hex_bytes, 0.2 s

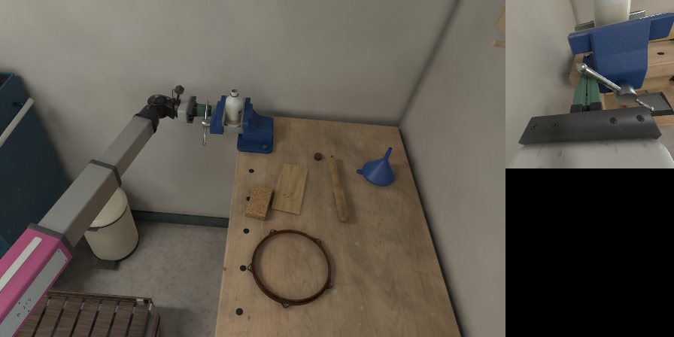R -113 879 1058, 100 0 -6, -6 0 -100, 0. Camera 1822, 4 75 66, 100 -6 0

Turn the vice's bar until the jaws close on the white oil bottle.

80880B7FE800800800F25
